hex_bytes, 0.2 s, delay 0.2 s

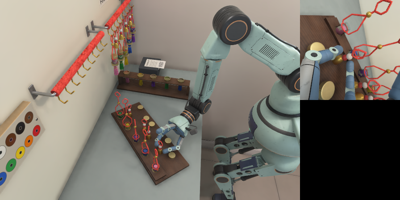R 47 729 496, -69 31 -66, -71 -47 52, 91, tips 0 -25 147, 97 55 127, -21 12 147. Base. Camera 1564, 0 69 72, 100 0 0

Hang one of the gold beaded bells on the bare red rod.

8008008008008008006728008347FD80080080081C7FE800800800800
